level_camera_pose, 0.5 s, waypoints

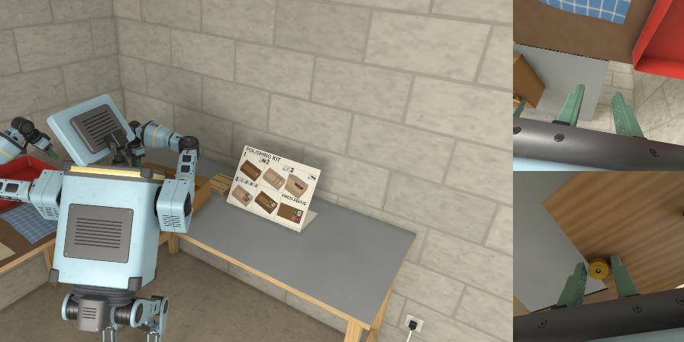R -552 1003 1822, 0 100 1, 74 0 -67, 35. L -921 916 1744, 29 87 40, -81 0 59, 39. Base. Camera 1137, 3 48 88, 100 -6 0
R362751706500600501574500433035 L270729686529587540419500559039 B500500500

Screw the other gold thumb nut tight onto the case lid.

R362751706500600501596499529035
